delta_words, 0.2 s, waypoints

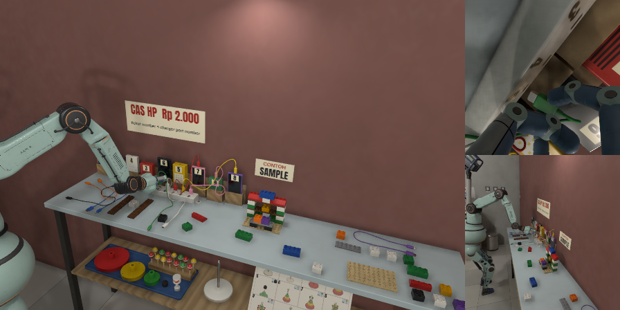R -325 774 1439, 37 38 85, 4 -92 39, 24, tips 0 27 99, 15 6 131, -15 7 131. Base. Camera 829, 1 39 92, 100 -4 0

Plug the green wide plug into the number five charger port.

R down 7 tipaway 0 close 15t500500500i492499496m509499495 B500500500
